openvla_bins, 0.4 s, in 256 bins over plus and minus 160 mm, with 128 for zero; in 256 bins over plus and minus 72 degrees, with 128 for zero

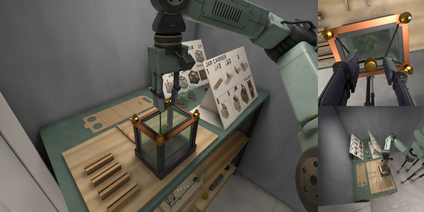R 22 -15 436, 1 85 53, 86 -28 43, 40. Base. Camera 444, -1 -85 -53

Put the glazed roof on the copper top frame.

128 120 123 128 128 128 149 128 128 128
